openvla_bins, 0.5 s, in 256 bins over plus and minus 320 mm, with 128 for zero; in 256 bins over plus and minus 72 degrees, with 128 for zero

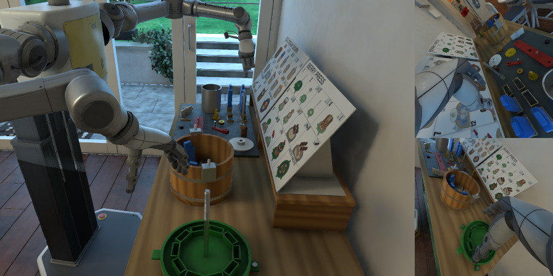R -118 83 670, -2 87 50, 79 -30 54, 104, tips 9 -10 133, 25 112 135, 6 113 135, -11 113 131. L 179 -307 1409, 13 87 48, 0 -48 88, 24, tips 14 -23 134, 16 -79 136, 7 -47 80, -11 -43 71. Base. Camera 1463, 2 -87 -50

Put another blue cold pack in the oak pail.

128 128 128 128 128 128 255 128 128 128 128 128 128 128 128 128 128 128 128 129 141 140 128 130 129 58 128 128 128 128 128 128 128 128 128 128 128 128 128 128 128
